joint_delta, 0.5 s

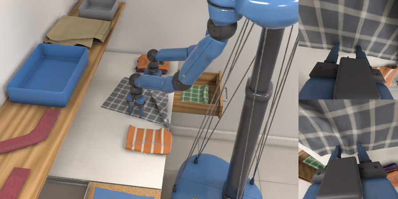R joints 0 12 64 0 -75 -82, 488 -219 774, 0 0 -100, 99 -14 0, 51. L joints -22 19 52 0 -72 -74, 495 52 774, 0 0 -100, -100 10 0, 54. Torso joints 796. Base. Camera -54 1507 2083, 24 -75 -62, -95 -32 2

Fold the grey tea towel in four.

R499487514499499501477 L497485519500496503478 B500500500
